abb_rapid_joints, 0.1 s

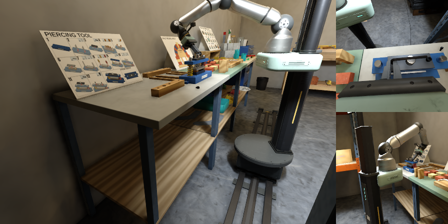R joints 11 61 38 70 -4 92 -137, 533 160 964, -66 26 -71, 37 93 0, 6. Torso joints 564. Base. Camera 523 1250 1020, 18 -91 -38, -98 -18 -3
MoveAbsJ [10.9,61.0,37.6,70.4,-4.0,92.1,-136.6], vmax, fine, tool0;
g_MoveTo 5.8;
Set_torso [564.1];
Set_base [0.0,0.0,0.0];

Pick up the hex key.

MoveAbsJ [10.9,61.2,37.5,70.4,-4.1,91.9,-136.7], vmax, fine, tool0;
g_MoveTo 4.8;
Set_base [0.0,0.1,0.0];
